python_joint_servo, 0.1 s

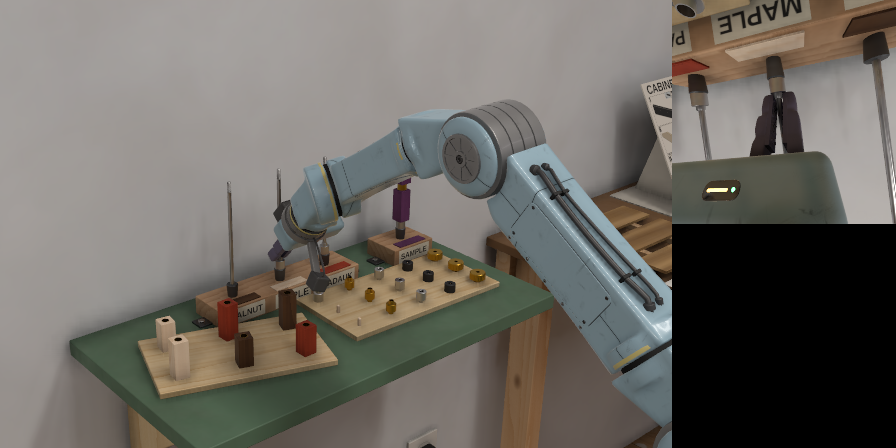R joints -1 49 -3 73 4 18 -12, 817 -10 958, 68 0 -74, 0 100 -1, 8. Torso joints 494. Base. Camera -317 831 1598, 70 -60 -39, -64 -77 1
arm.servo_j([-0.012, 0.863, -0.048, 1.273, 0.062, 0.308, -0.210])
arm.gripper.move(0.008)
torso.move(0.494)
base.move(0.000, 0.000, 0.000)

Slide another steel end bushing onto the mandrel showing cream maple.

arm.servo_j([-0.005, 0.860, -0.039, 1.276, 0.064, 0.310, -0.213])
arm.gripper.move(0.018)
